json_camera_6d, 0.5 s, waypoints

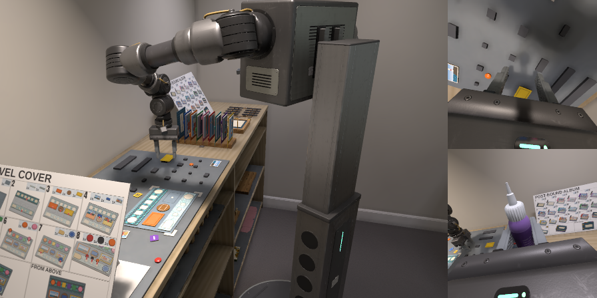R 77 -376 1589, -97 6 23, 19 -37 91, 32. L -234 25 1337, 1 93 37, -100 -1 6, 56. Base. Camera 1467, 0 -93 -38
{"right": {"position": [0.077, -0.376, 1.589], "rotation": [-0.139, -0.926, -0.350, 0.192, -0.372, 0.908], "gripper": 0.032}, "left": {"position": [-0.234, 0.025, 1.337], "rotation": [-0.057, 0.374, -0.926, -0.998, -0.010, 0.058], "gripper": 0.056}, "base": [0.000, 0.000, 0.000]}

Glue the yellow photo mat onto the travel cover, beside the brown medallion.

{"right": {"position": [0.077, -0.376, 1.588], "rotation": [-0.138, -0.926, -0.351, 0.191, -0.372, 0.908], "gripper": 0.000}, "left": {"position": [-0.247, -0.019, 1.435], "rotation": [-0.261, 0.369, -0.892, -0.965, -0.097, 0.242], "gripper": 0.056}, "base": [0.000, 0.000, 0.000]}
